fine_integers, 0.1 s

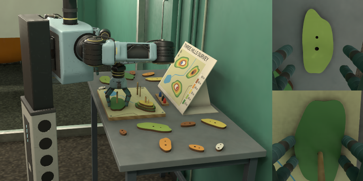R 274 -16 852, 0 1 -100, -93 37 0, 66, tips 19 -40 131, 19 43 131, -19 42 131, -19 -39 131. L 387 410 876, 0 0 -100, -97 26 0, 77, tips 19 47 131, 19 -46 131, -19 -46 132, -19 46 131. Base. Camera -439 -1538 1521, 44 83 -34, 89 -46 3
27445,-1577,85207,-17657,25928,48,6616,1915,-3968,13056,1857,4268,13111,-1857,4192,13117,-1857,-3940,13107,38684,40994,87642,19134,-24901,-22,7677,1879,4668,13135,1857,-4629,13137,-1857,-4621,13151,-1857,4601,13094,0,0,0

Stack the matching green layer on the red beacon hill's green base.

27434,-1584,85134,-17655,25923,32,5151,1879,-993,12394,1957,-332,11711,-1757,-408,11617,-1757,359,11707,38589,40830,86554,19157,-24877,-13,7716,1877,4692,13133,1857,-4603,13124,-1857,-4661,13148,-1857,4641,13091,3,5,2
